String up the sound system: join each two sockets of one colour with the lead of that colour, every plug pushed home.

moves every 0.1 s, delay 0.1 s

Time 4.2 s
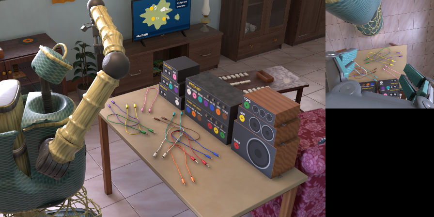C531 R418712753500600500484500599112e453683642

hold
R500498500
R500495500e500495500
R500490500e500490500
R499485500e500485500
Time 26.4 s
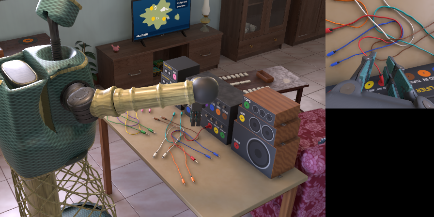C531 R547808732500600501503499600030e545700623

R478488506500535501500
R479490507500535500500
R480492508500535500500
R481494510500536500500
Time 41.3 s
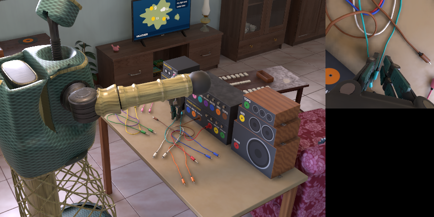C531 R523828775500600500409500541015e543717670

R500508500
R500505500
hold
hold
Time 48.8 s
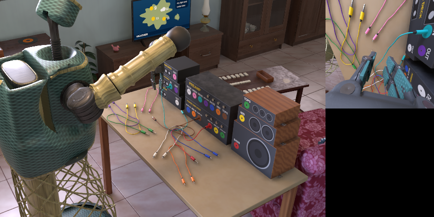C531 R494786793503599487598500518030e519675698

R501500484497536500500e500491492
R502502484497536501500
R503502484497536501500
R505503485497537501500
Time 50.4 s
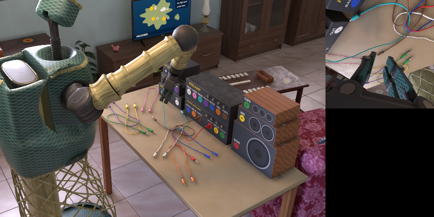C531 R507795771473595514455500410030e526664672

R515510493502536502500e498492490
R516511494502536501500e493488499
R518512494502536501500e484481511
R520512495502537501500
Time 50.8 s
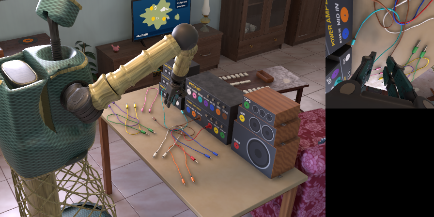C531 R514800768482594529415500447030e525660668

R522515496502535500500
R533522497502526500500
R543531497501517500500
R546536500500508500500
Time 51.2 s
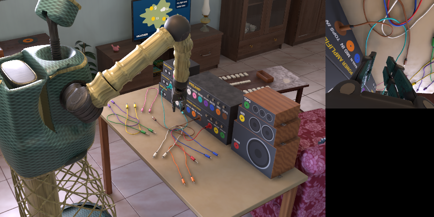C531 R526808767496593537401500489030e518655678

R539535504500502499500
R525529507
R513521507
R505511505
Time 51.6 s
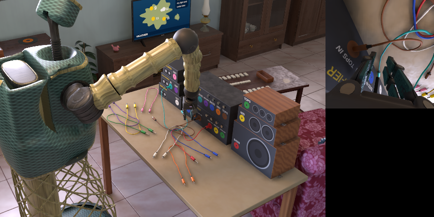C531 R541822768497593537400500494030e526670679

hold
hold
R497503502500504500488
R496506503500507500486
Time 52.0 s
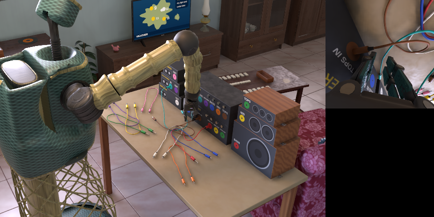C531 R542824769498593537400500495030e527673681

R496507503500505500500
R498506503
R500506502
R500506502
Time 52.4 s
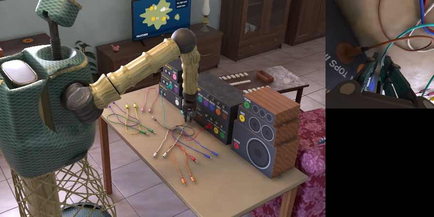C531 R541827770500593538400500501016e525673686

R500505502
R500503502
hold
hold
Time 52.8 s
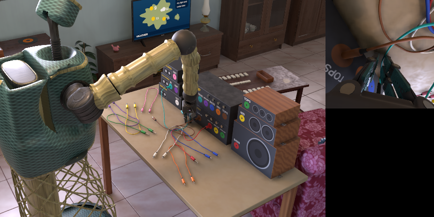C531 R541829771500593537400500501016e525674687

R499500500500500500484
hold
hold
R500500501
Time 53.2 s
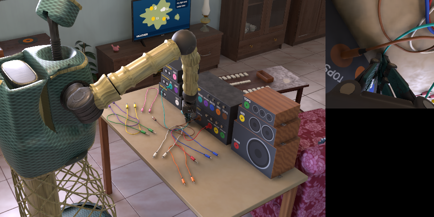C531 R540829771500593537400500501003e525674687

hold
hold
hold
R494490499
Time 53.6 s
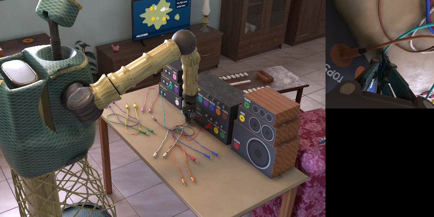C531 R541829771500593537400500501003e525675687

R488480499
R480470501
R472465502
R467464504
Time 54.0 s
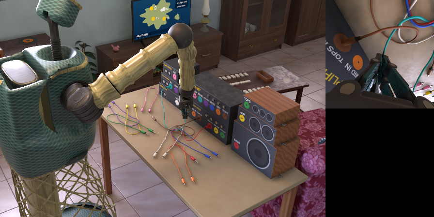C531 R534820771500593538400500501003e521667687

R465471504
R477499494
R493527483
R504538480
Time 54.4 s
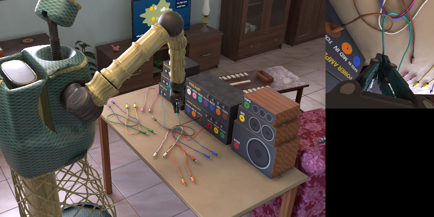C531 R522814770500593537400500500003e511655691

R508533482
R505522488
R502514492
R501509495
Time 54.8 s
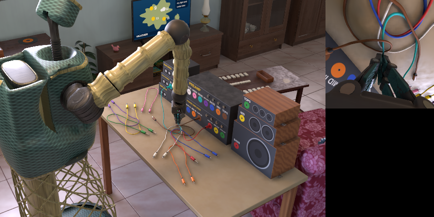C531 R525826763500593538400499500003e517664691

R501506497500500500527
hold
hold
R498502500
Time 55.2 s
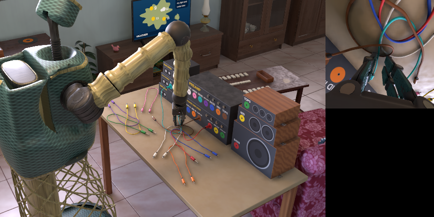C531 R526828762500593538400500500029e518665691

R499501500499500500540
R499495500500500500540
R499489500500500500540
R500480500500500500518
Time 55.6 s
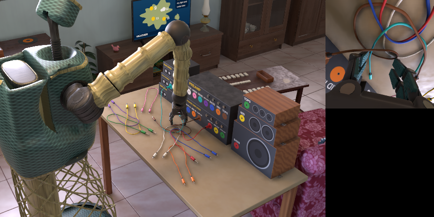C531 R525827762500593538400500500076e518665691

R500475501
R500474501
R500479500
R500487500
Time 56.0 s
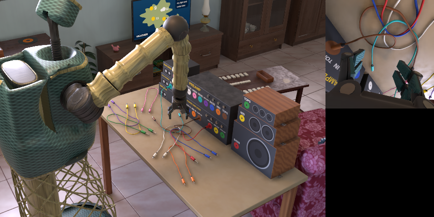C531 R525817762500593538400500500085e516658687

hold
hold
hold
R497493502498499499460
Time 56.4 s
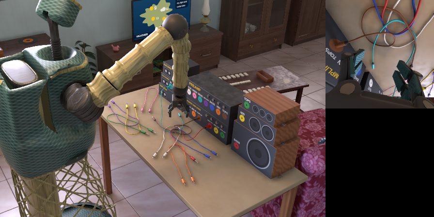C531 R525815762500593537400500500085e515656685

R495488507494497499460
R502499520485493497460
R512515531477488495464
R514524532477487495500
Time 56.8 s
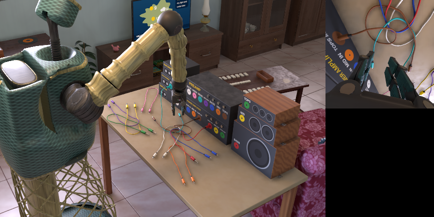C531 R526813768501597523400503492037e510654692

R512525524482490495500
R508520512490495496500
R504515505
R501510502
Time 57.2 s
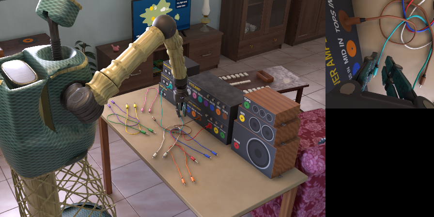C531 R530823776505600501402505480024e503666712

R501505502
hold
hold
hold
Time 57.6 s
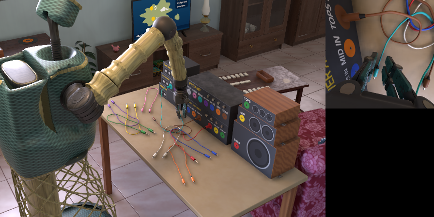C531 R531825777505600501402505479024e503668714

hold
R500506499500499500495
R500511499
R501513500
R501511500
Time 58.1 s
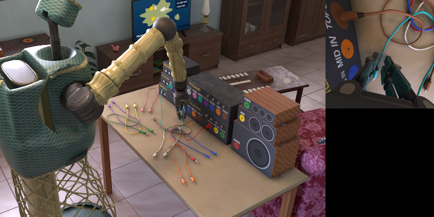C531 R531828777505600501402505479019e504670715

R500507500
R500504500
hold
R500501500
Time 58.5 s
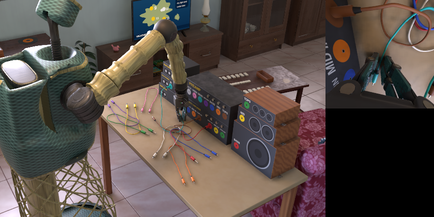C531 R531831777505600501402505479019e504673716

hold
hold
R500501500500500500481
hold
hold
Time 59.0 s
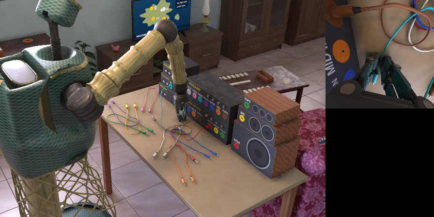C531 R531831777505600501402505479014e505673716

hold
hold
hold
R498492499
R495478496
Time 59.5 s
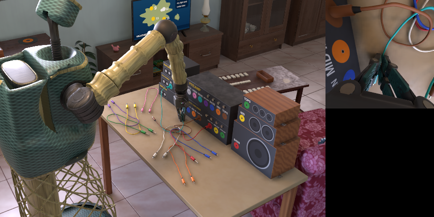C531 R531831777505600501402505479005e505673716

R488465488500498500500
R478458478500496500500
R476463475499488501500
R480475480499475501500
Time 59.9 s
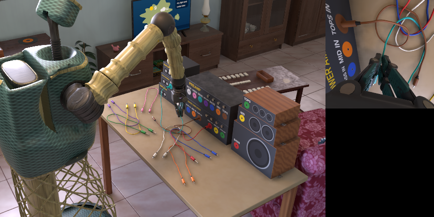C531 R526818771506600502403506476005e500659710

R487486485499467501500
R490490487499464501500
R491490489499464501500e518497472
R490491490499464501500
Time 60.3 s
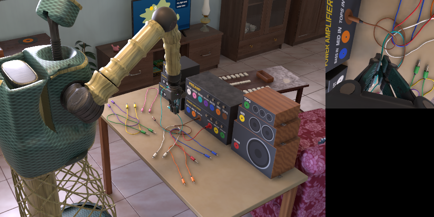C531 R519810764504600503423505436005e504652698

R491492490499464501500
R492493490500464500500
R493493489500464500500
R492493490499464501500
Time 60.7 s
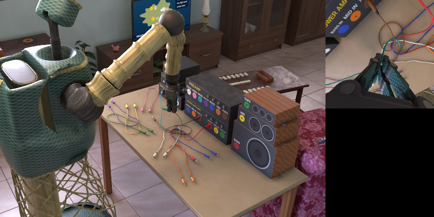C531 R515806759502600504468504405005e512652686

R493493490499464501500
R494494490499464500500e516508475
R494493490500465500500e514508477
R494492491499465501500e514509476
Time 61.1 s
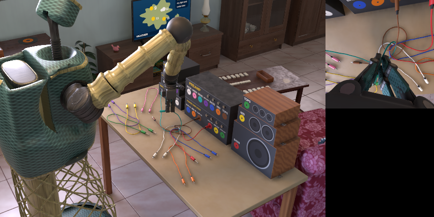C531 R513803755500600504523504403005e520656674

R495493490499464500500
R496493490500464500500
R497493490500464500500
R498493490499464500500
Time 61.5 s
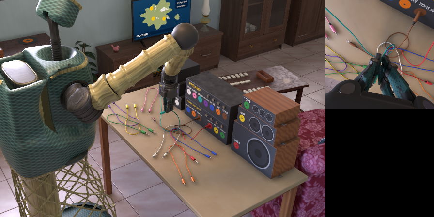C531 R510800751498600503570503428005e526659664

R500492491499464500500
R502492492499464500500
R504492493500464500500
R506492493500464500500
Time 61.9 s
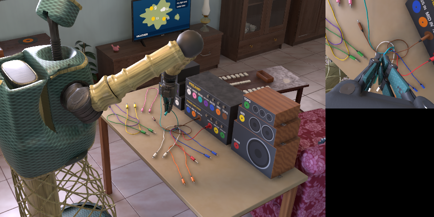C531 R511796746498600501597502475005e530664654

R508493495500464500500
R510494497500464500500
R511495499500464500500
R512495500500464500500
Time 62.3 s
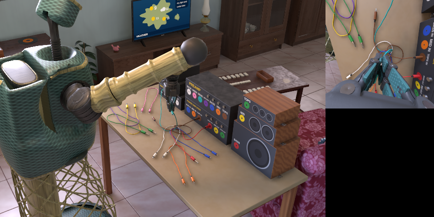C531 R514793744498600500596502530005e534669647

R512496501500464500500
R512496502500464500500
R512497503500464499500
R513497503500464499500
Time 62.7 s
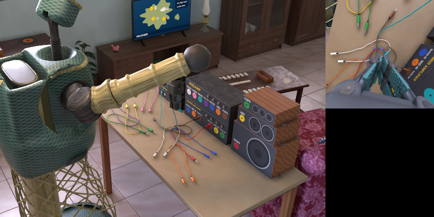C531 R520791744498600499566502575005e537674642

R514497504501464500500
R514498504500464500500
R515498505500464500500
R515498506500464500500
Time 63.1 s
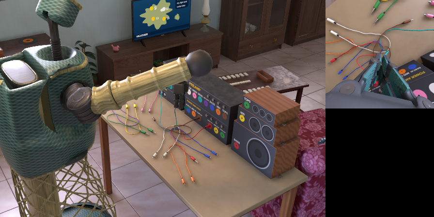C531 R526790746500600499517501598005e539679640

R515498507501465500500
R516498507501466500500
R517499507501471500500
R515500508500478500500
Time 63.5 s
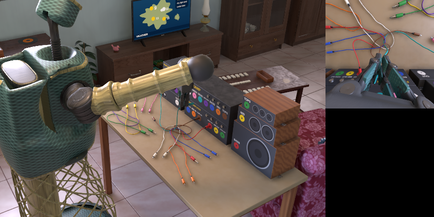C531 R533789749500600500465500594005e541684639

R514500509500486500500
R512500509
R509500506
R504500502500500499500
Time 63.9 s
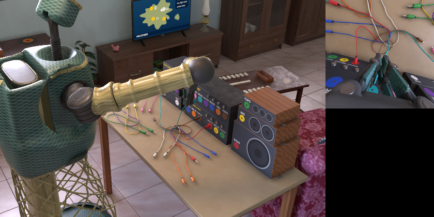C531 R539790752499600500445500583005e542687641

hold
hold
hold
hold
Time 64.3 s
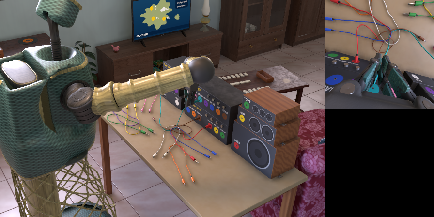C531 R540790753500600500445500583005e542687642

R500499503
R500498505
hold
R500499501
R501499501
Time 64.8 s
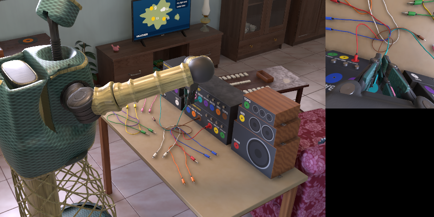C531 R540789754500600500445500583005e542687643

R502499502
R503500503
R504500503
R503500502
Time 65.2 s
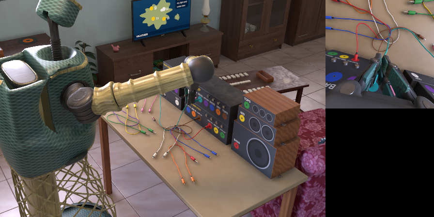C531 R541789755500600500445500583005e542688644

hold
hold
R504500503
R507500504
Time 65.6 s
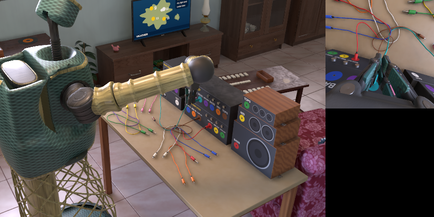C531 R542789755500600500445500583005e542688644

R508500505
R509499506
R508499505501500499500
hold
